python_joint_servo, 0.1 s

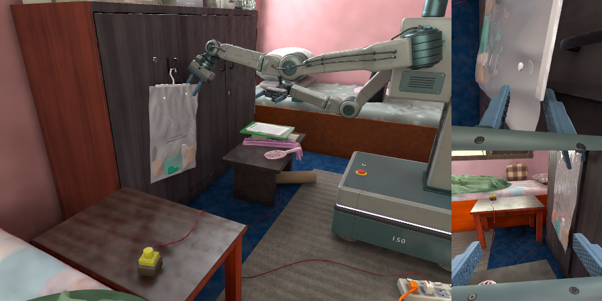R joints 33 4 71 85 -83 101, 699 -71 158, 16 98 -10, 99 -16 5, 110. L joints 76 -2 25 -20 -74 -87, 928 274 242, 46 30 -84, 89 -8 46, 39. Torso joints 304. Camera 110 1408 533, 45 -80 -39, -87 -49 -1
right.servo_j([0.573, 0.064, 1.242, 1.492, -1.457, 1.771])
right.gripper.move(0.110)
left.servo_j([1.334, -0.038, 0.429, -0.348, -1.285, -1.518])
left.gripper.move(0.039)
torso.move(0.304)

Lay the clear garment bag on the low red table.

left.servo_j([1.323, -0.041, 0.446, -0.358, -1.289, -1.508])
left.gripper.move(0.033)
